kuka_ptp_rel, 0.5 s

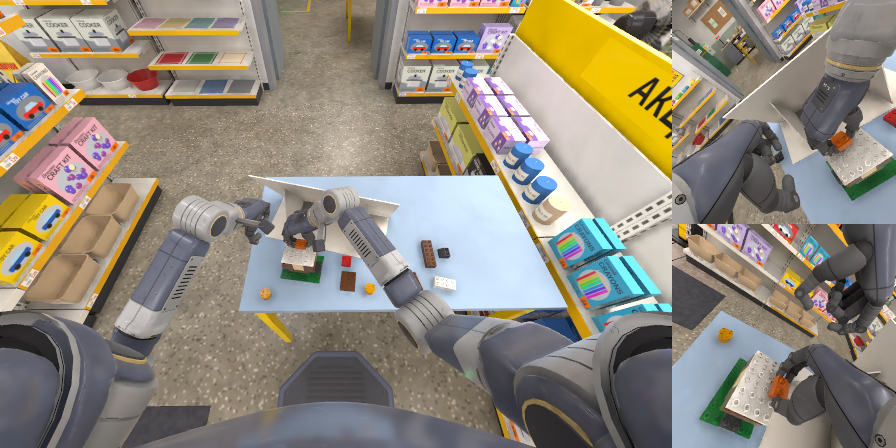R joints -18 30 -16 70 35 -73 -47, 463 106 875, 0 0 -100, 20 98 0, 25, tips 14 28 124, 25 67 125, 6 69 125, -10 43 56, -22 42 51. L joints 71 33 -84 113 26 -76 15, 463 201 953, 1 0 -100, -98 19 -1, 24, tips 17 -20 107, 17 -74 108, 6 -44 74, -9 -41 66, -21 -39 60. Torso joints 663. Base. Head 0 56. Camera 103 1 1513, 56 0 -83, 0 -100 0

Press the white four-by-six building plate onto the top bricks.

R: PTP_REL {A1 -0.16, A2 -0.87, A3 -0.36, A4 -0.41, A5 -0.49, A6 1.29, A7 -0.83}
R: GRIP(10.5)
L: PTP_REL {A1 -0.32, A2 0.16, A3 0.26, A4 -0.29, A5 0.17, A6 0.06, A7 0.02}
L: GRIP(23.6)
